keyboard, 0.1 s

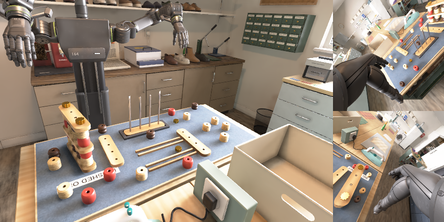R -409 146 601, 1 100 0, 37 0 -93, 81, tips 13 -10 103, 18 89 104, 3 90 105, -11 90 102, -24 88 86. L 70 151 1134, 1 100 0, -37 0 93, 81, tips 13 10 103, 18 -89 104, 3 -90 105, -11 -90 102, -24 -88 86. Base. Camera 526, 2 45 89, 100 -5 0

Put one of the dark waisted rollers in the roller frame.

R> d2 f1 s1 L> d2 f1 s1 B 19 17 1.1
